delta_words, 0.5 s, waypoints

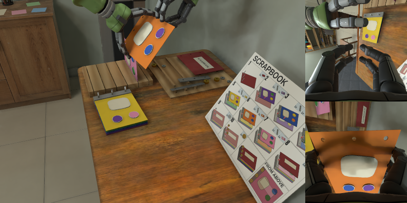R -38 366 906, 68 67 29, 58 -74 34, 126, tips 18 -88 136, 18 84 139, -18 84 139, -18 -89 136. L 38 289 849, -65 70 -28, 65 71 27, 16, tips 18 16 147, 18 -15 146, -18 -15 146, -18 16 147. Base. Camera 654, 0 59 81, 100 0 0

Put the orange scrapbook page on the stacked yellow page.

R left 25 down 33 near 13 tipnear 1 tipleft 3t500527510i500459510m500462510r500543513 L away 1 open 1t500501500i500498500m500498500r500501500 B500500500
